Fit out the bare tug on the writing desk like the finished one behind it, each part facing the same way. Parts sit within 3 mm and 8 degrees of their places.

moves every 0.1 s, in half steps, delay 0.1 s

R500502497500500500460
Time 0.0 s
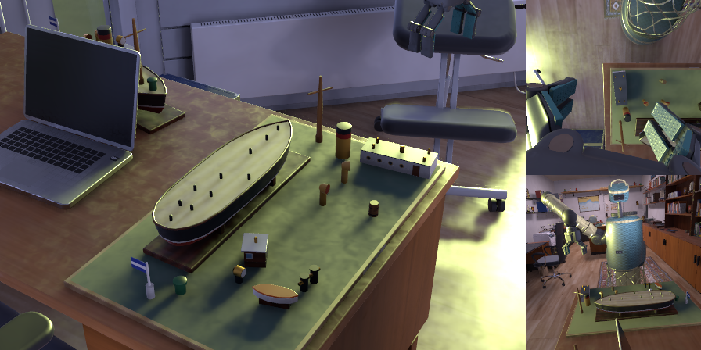C534 R581656591500600500425500434112e699562586

R495508489500500500460
R484516477500500500460
R471534464500500500460
R460554455500498500466e421500513
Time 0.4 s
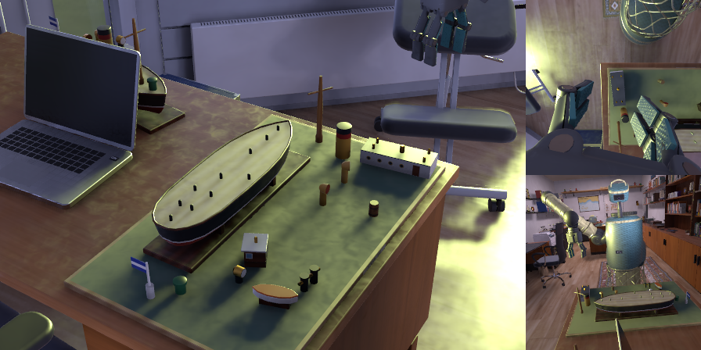C534 R579659588500600499425499434064e696561586

R457566450e410504516
R454572447e402506514
R453574442e398508512
R452572444501498502500e395512509
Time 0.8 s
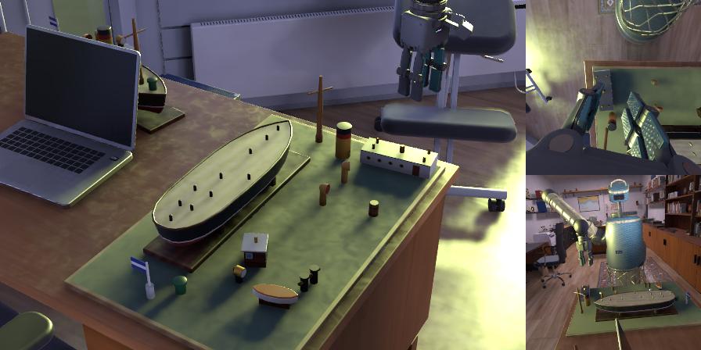C534 R568675576500600499425500434042e675560587

R453574445e393516506
R453574445e392520504
R455574444e391522502
R455574444501498502500e390526498
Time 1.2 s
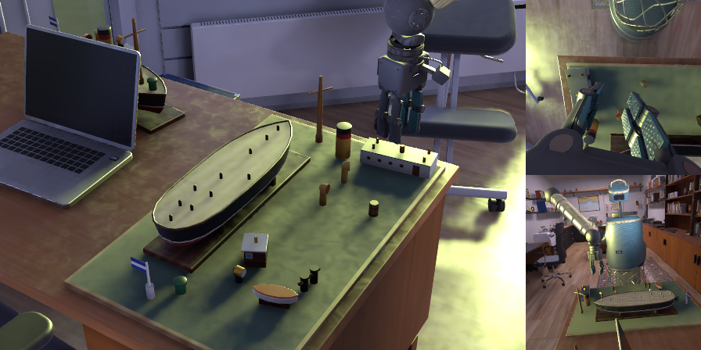C534 R559689566501600500426500433042e659561586

R453572445e390530495
R454570447e394534493
R462560454
R471546464
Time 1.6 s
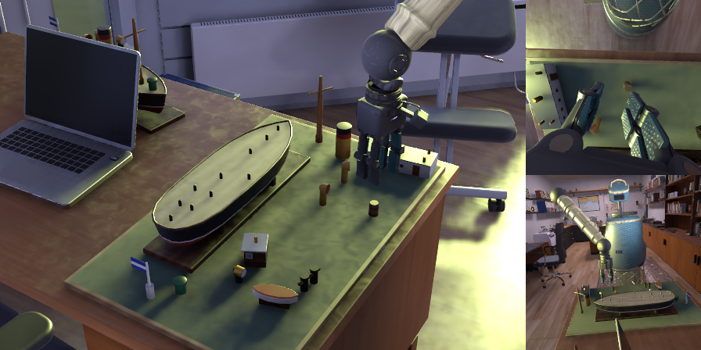C534 R549704555501600500426501432042e637564583

R483526480
R494510492
hold
hold
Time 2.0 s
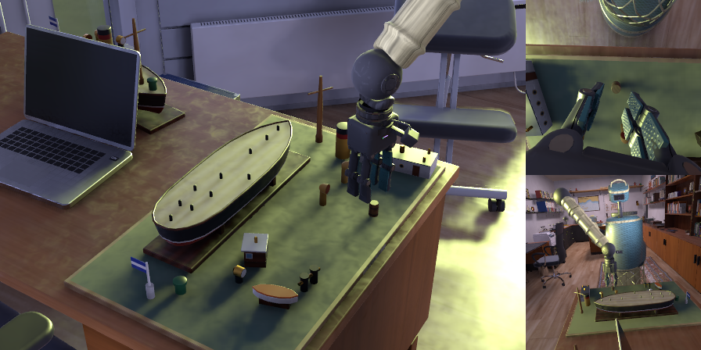C534 R546709551500600500426500432042e628566580

R500500497500498500500
hold
R502510499
R502522499
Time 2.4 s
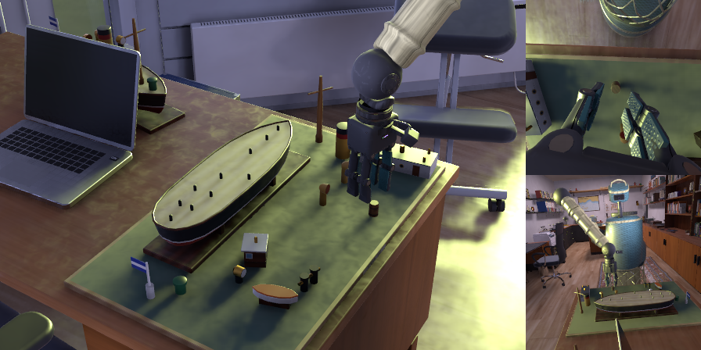C534 R546710551500600500427500432042e627566580

R500532497e476530515
R500538497500502500500
R502534499
R502524499
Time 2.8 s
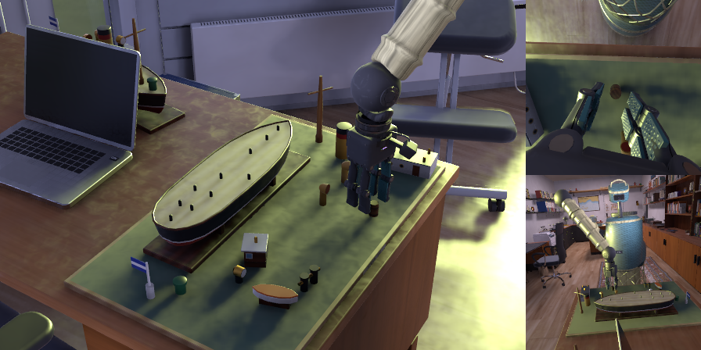C534 R546717551500600500426500432042e623569580

R502512499
hold
hold
R500500497500500500460
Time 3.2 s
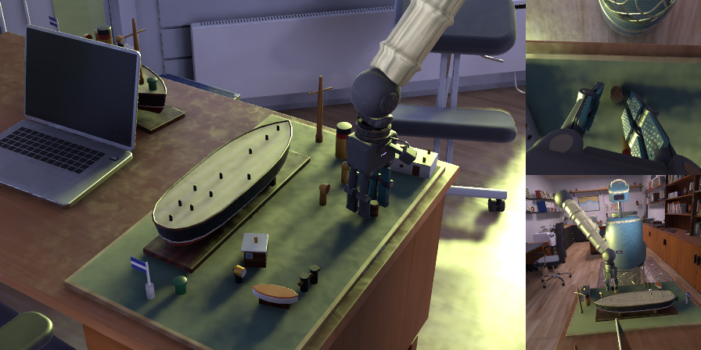C534 R546718551500600500426500432042e622570580

R500500497500500500460
R502502499500500500460
R502502499501500502474
hold
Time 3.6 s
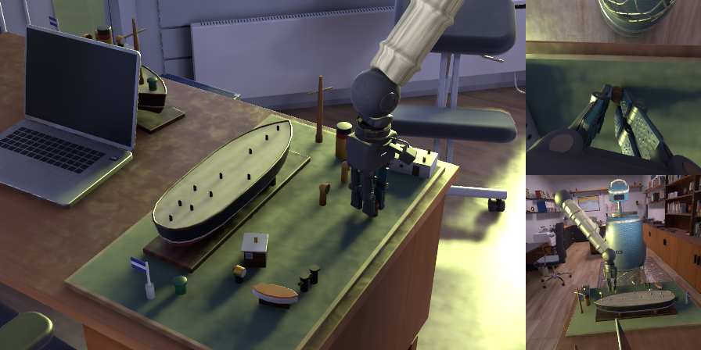C534 R546718551500600500426500432017e622570580

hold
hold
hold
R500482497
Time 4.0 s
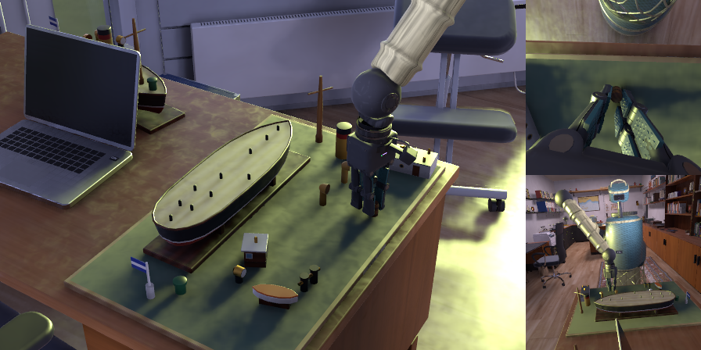C534 R546718551500600500426500432017e622570580

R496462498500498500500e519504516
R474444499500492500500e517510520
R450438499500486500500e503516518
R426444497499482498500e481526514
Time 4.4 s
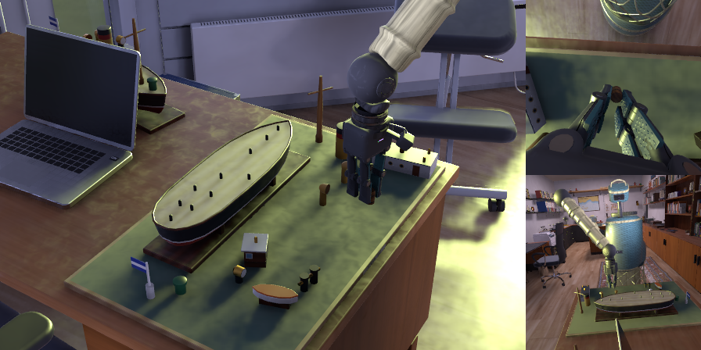C534 R542709551500600500429500429018e625568581

R413456496500480500500e461538511
R406466496500478500500e450544509
R403468499500476500500e443546507
R403470499501476502500e440548502
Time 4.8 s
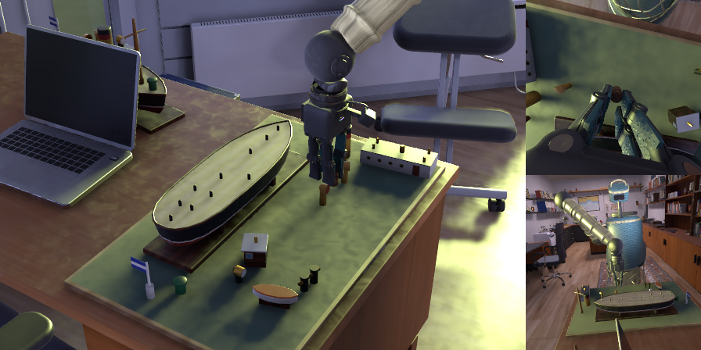C534 R523699551501600500441500419017e620572581

R402472497501476502500e439548497
R403474496501476502500e436550494
R404476497500476503500
R409482497501476502500
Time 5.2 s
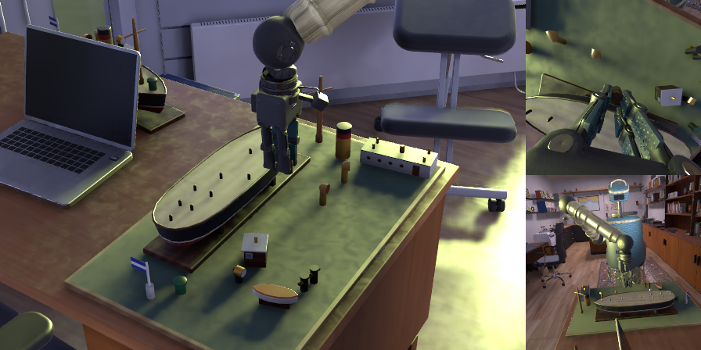C534 R499692551501600500459500409017e605582579

R419490497501480502500
R443504497501486502500
R469512498501492502500e468544503
R490510500e481534508
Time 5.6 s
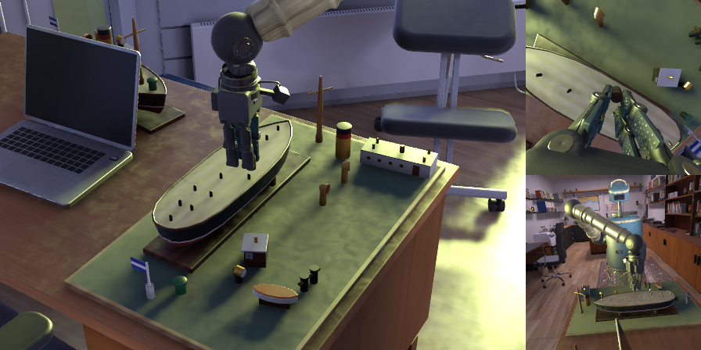C534 R486692551500600500470501405017e596588576

Re489520505
hold
hold
R502502499
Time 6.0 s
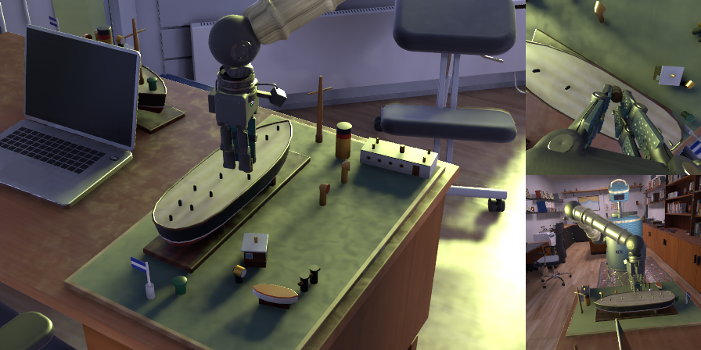C534 R486693551500600501470501405017e596589576

hold
hold
R502502496
hold
hold
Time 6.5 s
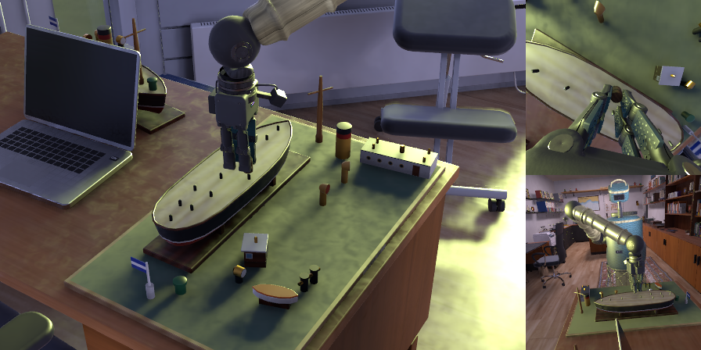C534 R486693550500600501470501405017e595589576

R502500499
hold
R503502500
R502504503
R502506503
R503508500
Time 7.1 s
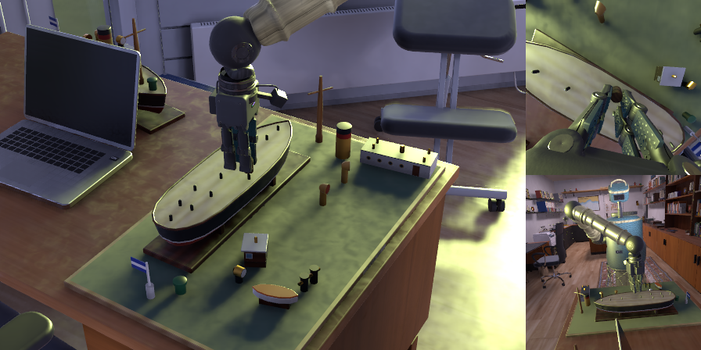C534 R486693551500600501470501405017e596589576

R502510499
R502510499
R502510499
R502510499
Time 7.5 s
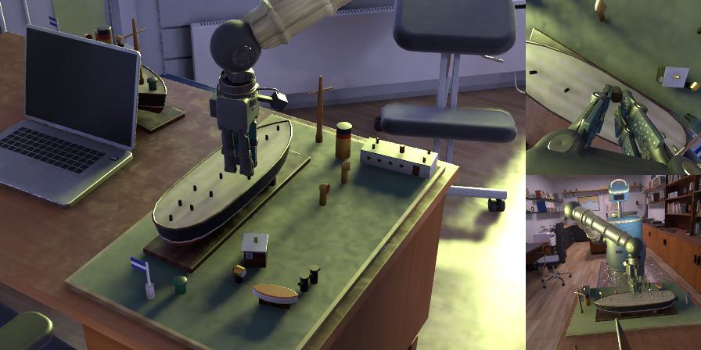C534 R486695551500600500470500405017e595589576

R502512499
R502512499
R502512499
R502510499
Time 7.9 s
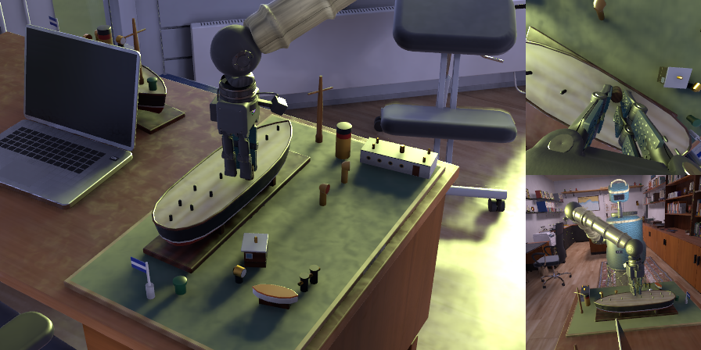C534 R486698551500600500470500405017e595590576

R502508499
hold
hold
R502502499
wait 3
R502502499500500500516
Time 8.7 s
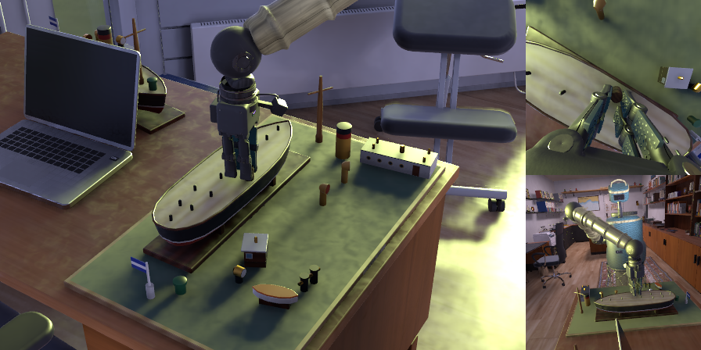C534 R486698551500600500470500405017e595590576

hold
hold
hold
R502492499
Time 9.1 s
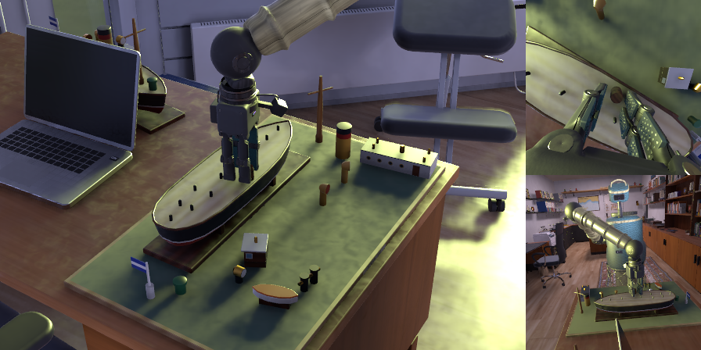C534 R486698551500600500470500405033e595590576

R500478497
R498460494
R491446484
R488448479500502500500e492508499
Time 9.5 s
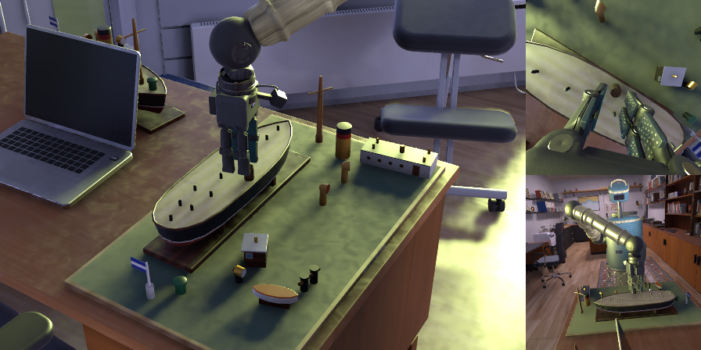C534 R485690550500600500470500405033e596587574

R494474485e492538523
Re495560541
R501504502e496570545
Re496570542
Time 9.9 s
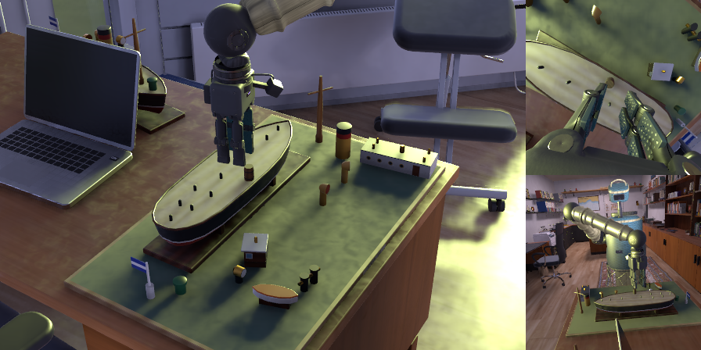C534 R484687549500600500469500405033e596591578

Re494572539
Re494574536
Re493576535
Re491574529
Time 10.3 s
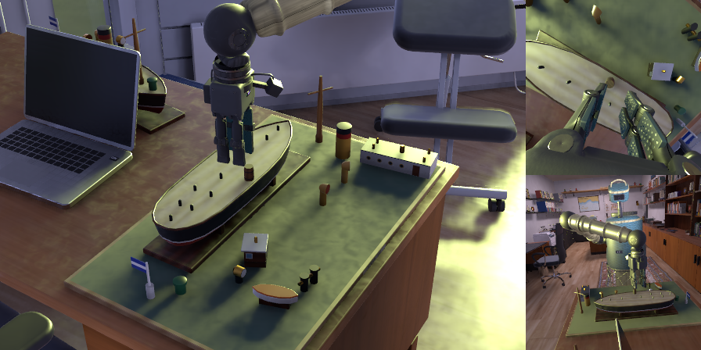C534 R484687549500600500469500405033e597603586

Re492574526
Re492576523
Re492578520
Re489578515
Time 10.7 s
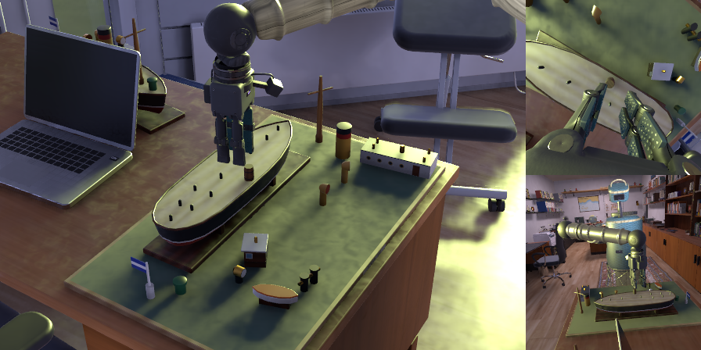C534 R484687549500600500469500405033e596616592

R489500481500502500505e476560498
R468496452500506500500e453532470
R451498425500510500500e433514445
R444502415501512502500e429510435
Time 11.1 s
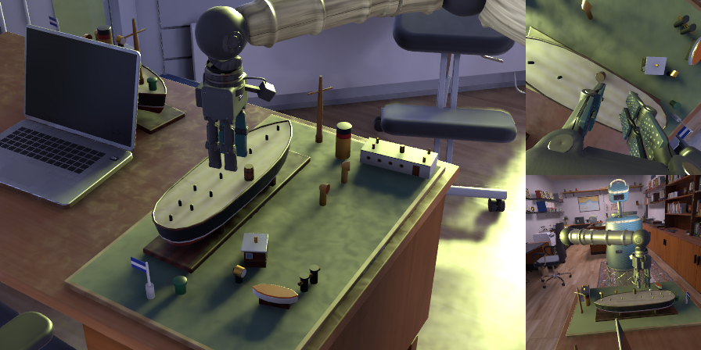C534 R479686542500600500466500406038e592627592

R444508415501510502500e431512432
R442508416501510502500e429514425
R441510412500512500500e430518420
R441512412500512500500e432520416
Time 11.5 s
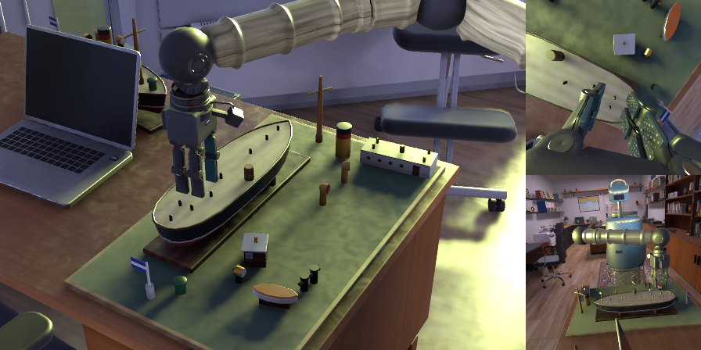C534 R466687524500600500458500409038e578627577

R442512413501510502500e439520416
R444514415501510502500e441522412
R444522419500510503500e444528412
R445532421500510503500e447534410
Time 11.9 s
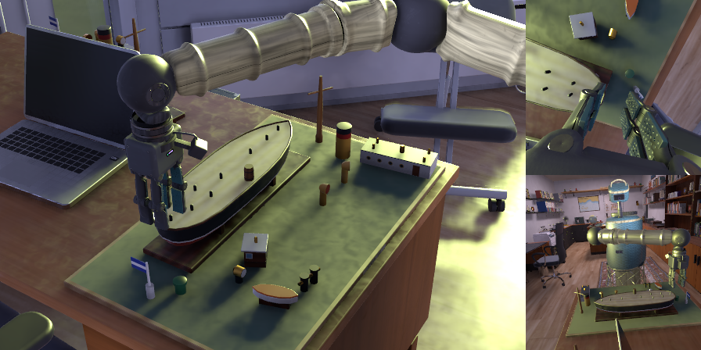C534 R453690506501600500451501413038e564629559

R458540439501508502500e462536426
R477544462501506502500e473548455
R491534484e488544484
hold
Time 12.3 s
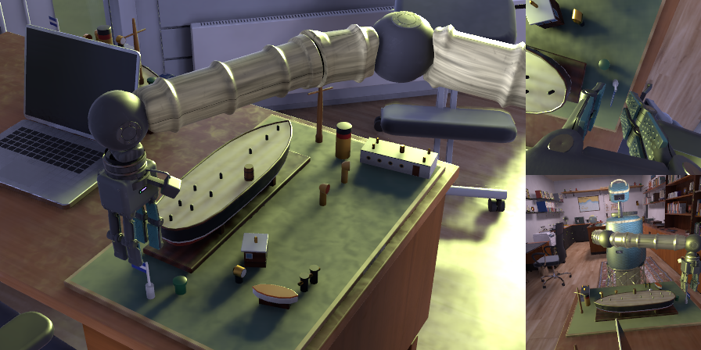C534 R446699494501600500446501416038e556637544

hold
hold
hold
hold
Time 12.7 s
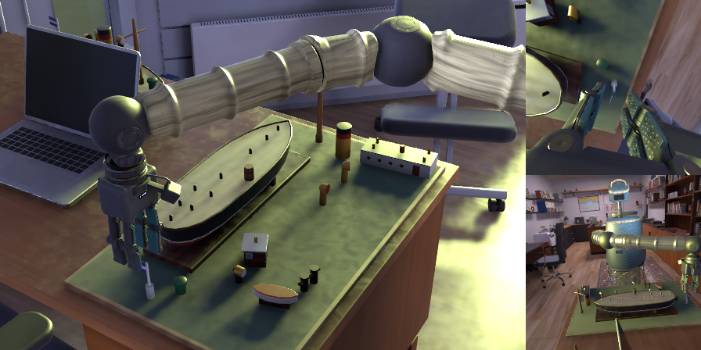C534 R445699494500600500446500416038e556637544

R503500500
hold
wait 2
R500516500500498500500
R500536503
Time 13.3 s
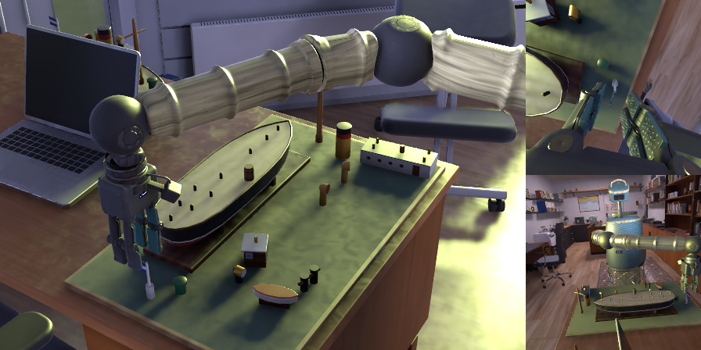C534 R445700495500600500447500415038e556638544

R501554502500498500500e497542500
R502562499e496548498
R502562499e498546497
R502554499e495538494
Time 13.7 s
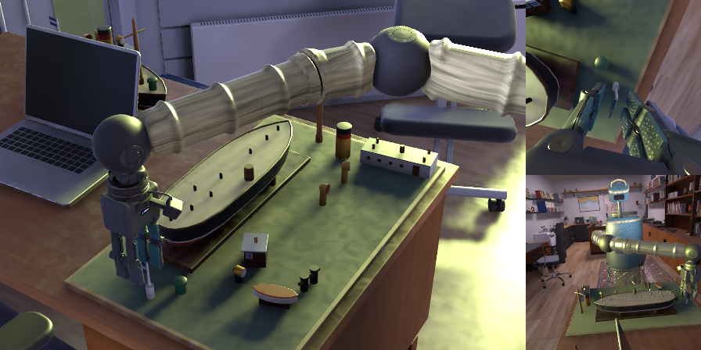C534 R445709495500600500448500415038e555643545

R502538499e499530496
R502524499
R502512499
hold
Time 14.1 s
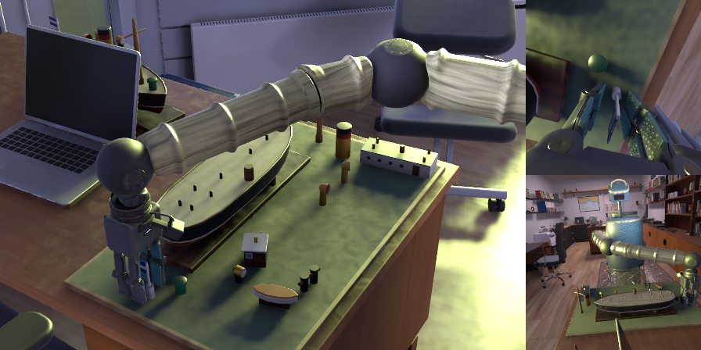C534 R445718495500600500448500415038e555648544

hold
R503500498500500500462
hold
hold
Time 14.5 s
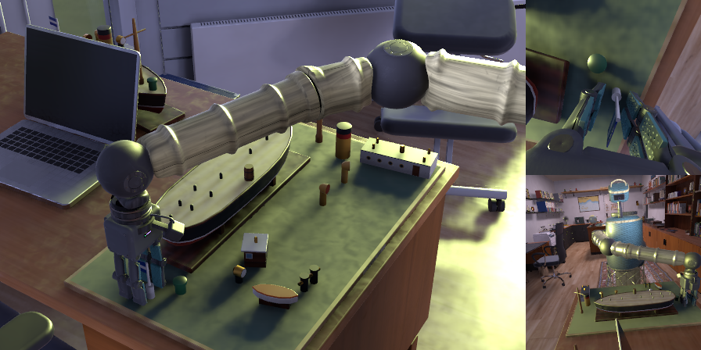C534 R445719495500600500448500415024e555648544

hold
hold
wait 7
R502480499
R503460500500496500500
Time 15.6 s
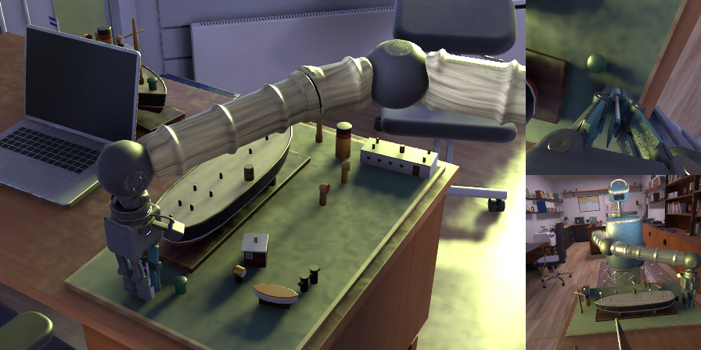C534 R445719495500600500448500415013e555648544

R507440510500474500500e506482508
R511432519500452500500e510480517
R514428529500440500500e511476522
R515432528500434500500e511480522
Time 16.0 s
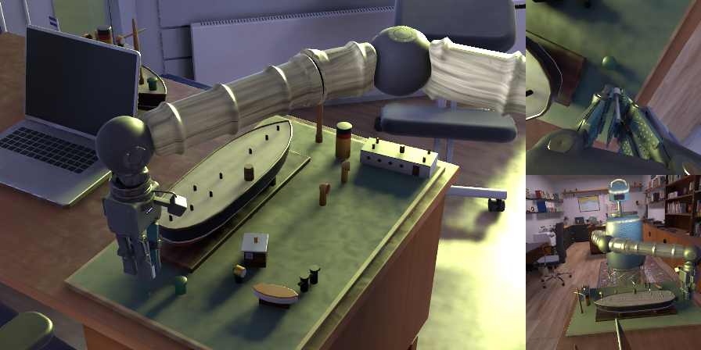C534 R447705498500600500470500405013e558640549

R515444528499432498500e514486522
R515460528499432498500e508492519
R514474529502432499500e511498519
R515482531502434499500e508504519
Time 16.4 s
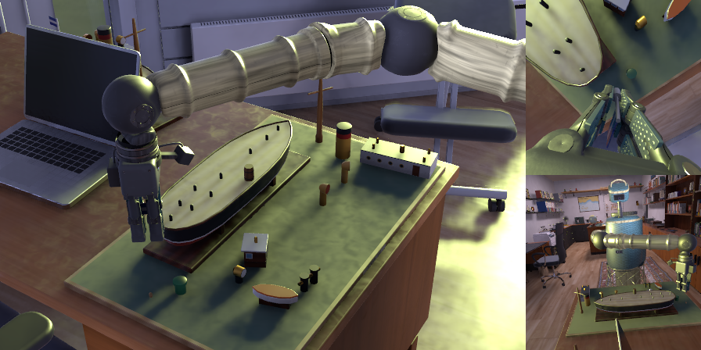C534 R450694504500600500520500402013e561636555

R517488530500434500500e509508523
R515494531500432500500e508510521
R513498528500434500500e510516520
R513502525499440498500e507516517
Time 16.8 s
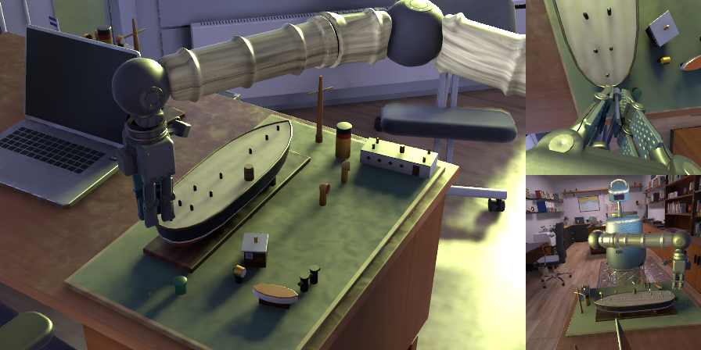C534 R452692511500600500565500424013e564636560

R511510519499454498500e508516514
R509516513502470499500e502516506
R505512506502484499500e500514500
Re498516497
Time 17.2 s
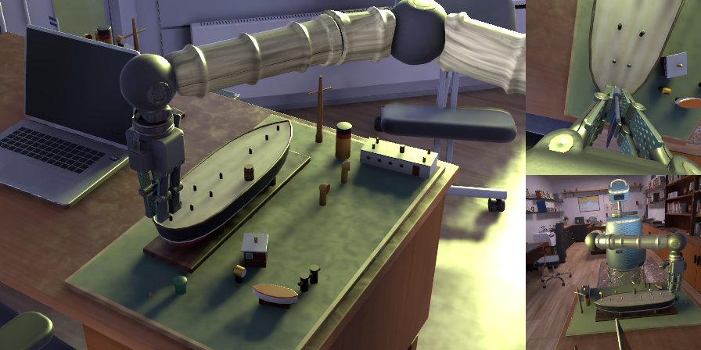C534 R454693515500600500584500446013e565637563

hold
hold
hold
R502502499
R502504499
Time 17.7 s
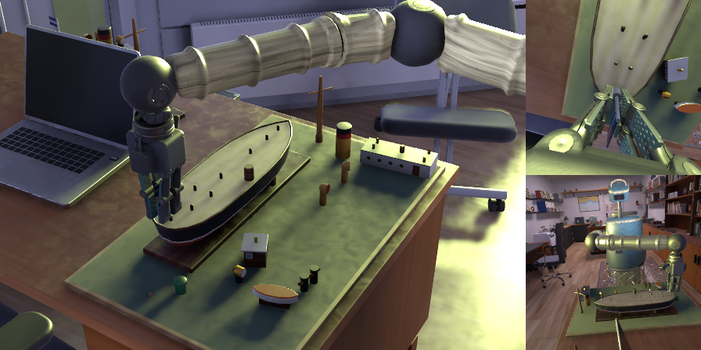C534 R454694516500600500585500448013e565638563

R502508499
R502510499
R502512499
R502510499
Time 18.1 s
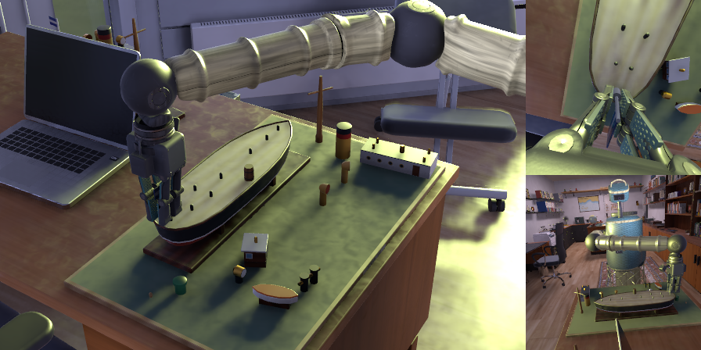C534 R454695516501600500585500448013e565638563

R502510499
R502512499
R502512499
R500510497
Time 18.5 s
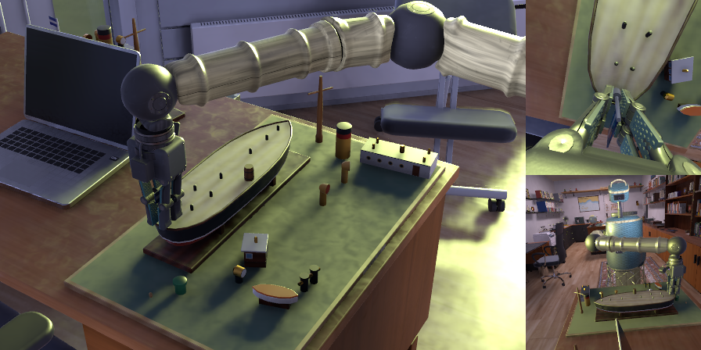C534 R454698516501600500585500448013e565639563

hold
hold
R502500499
hold
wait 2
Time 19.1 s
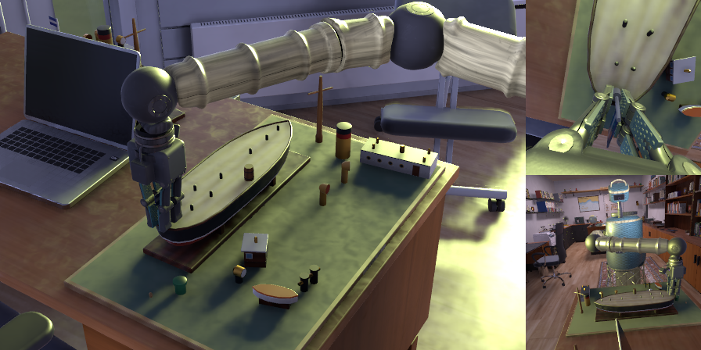C534 R454698516501600500585500448013e565639563

R502502499500500500512
hold
hold
hold
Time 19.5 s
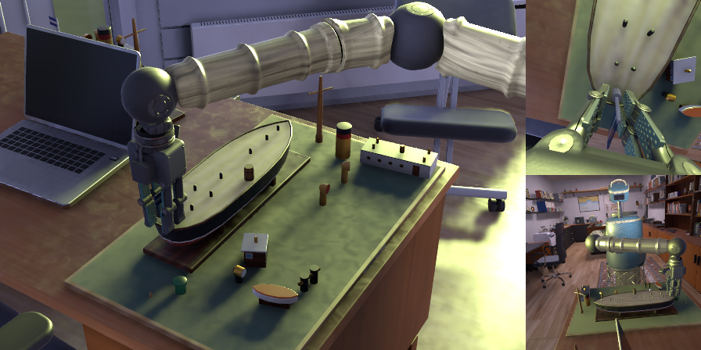C534 R454699516501600500585500448025e565639563

R502492499
R502474499
R502450499e501486494
R502424496e500474490
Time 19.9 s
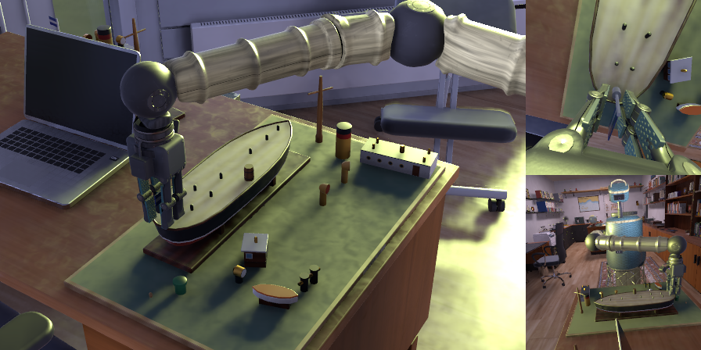C534 R454693516500600500585500448025e565636563

R506410495e503464490
R517414493501502502500e507466500
R538438487500504500515
R564470483500506500500
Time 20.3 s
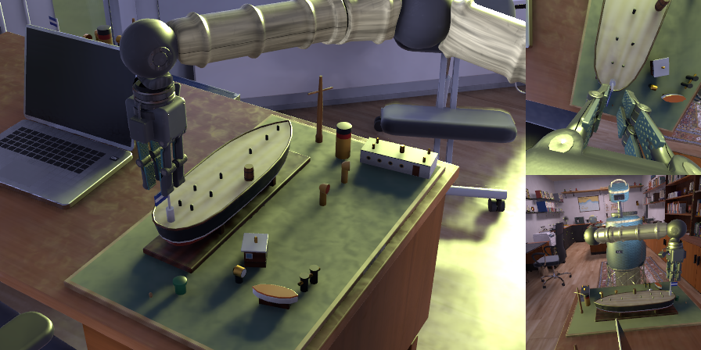C534 R458676514500600500584500446029e568627564

R584498476500506500500e536500553
R592522473500508500500e539514558
R593542472499508498500e537524555
R592556473499508498500e533528550
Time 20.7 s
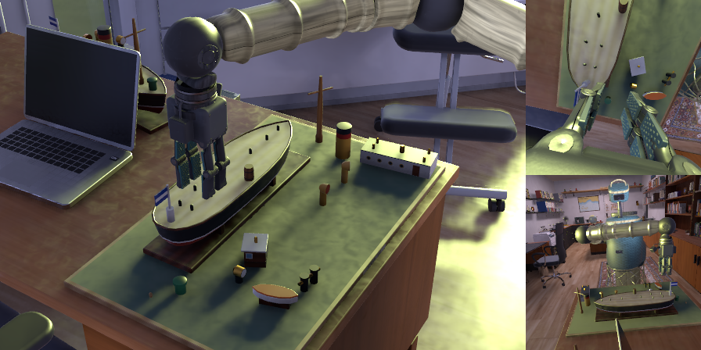C534 R474678510499600501582501442040e575626574

R587560474499508498500e530536545
R587562474499506498500e530534542
R587562474499506498500e527536537
R589562473499508498500e529534536
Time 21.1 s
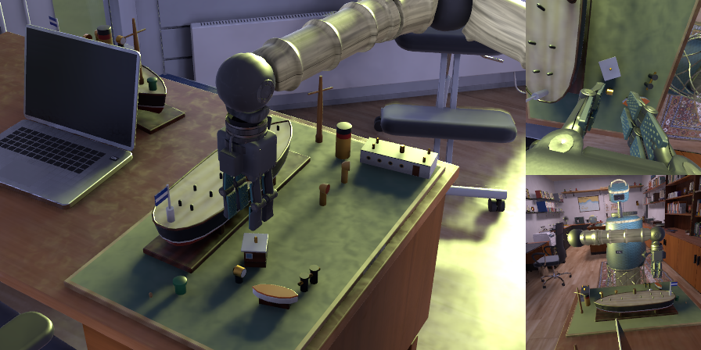C534 R493690505499600500579501438040e582630584

R587564474499508498500e526536533
R583564475499506498500e524536530
R571562478499506498500e516540523
R548558485e512536516
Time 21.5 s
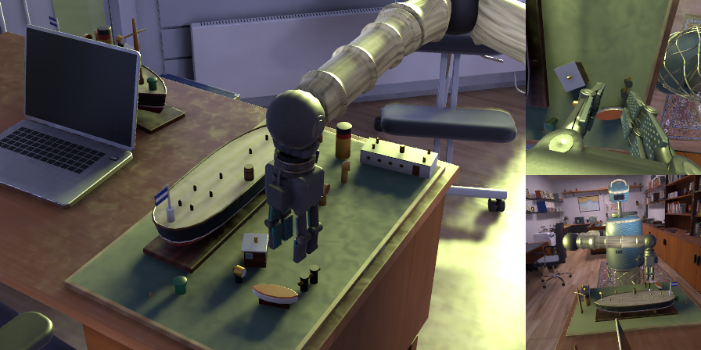C534 R511703500499600500575501434040e588635590

R524544492e507528510
R508522497e504520505
Re501512502
hold
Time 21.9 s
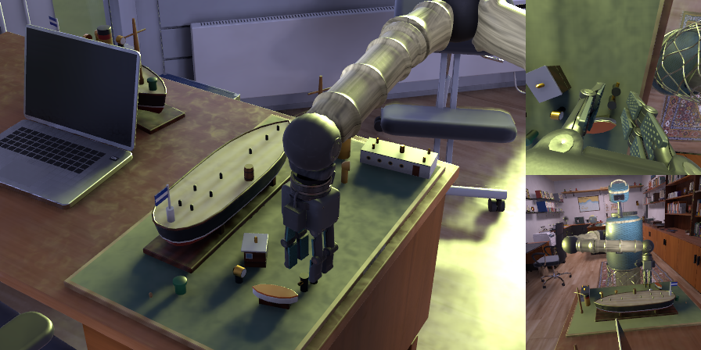C534 R515710499500600500574500433040e590640592

hold
R502518496
R502536496e496530501
R502538499e501532504
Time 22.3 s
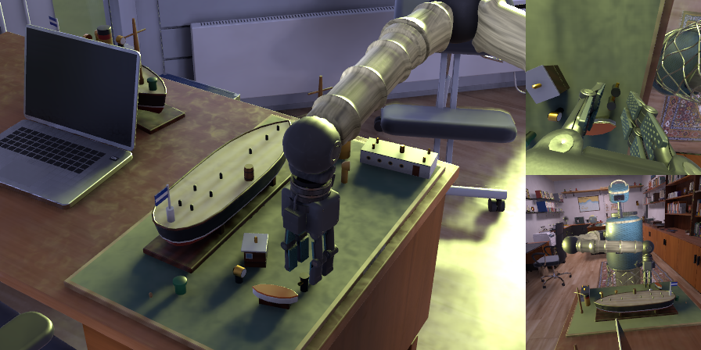C534 R516712498500600500574500433040e589640592

R502528499e500524503
R503516498e502516503
Re501508502
R502504499
